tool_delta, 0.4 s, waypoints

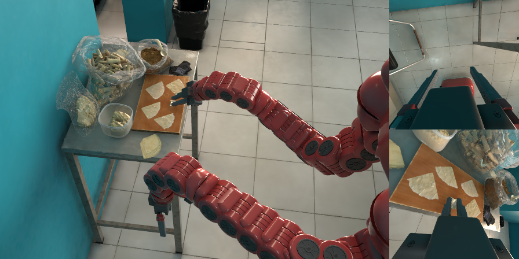R -82 1230 1198, -60 70 39, -4 -51 86, 12. L -99 1267 729, 0 100 0, 14 0 99, 80. Camera 1989, -1 76 65, 100 1 0

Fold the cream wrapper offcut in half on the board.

R508514505525491531500 L500500500500500500500
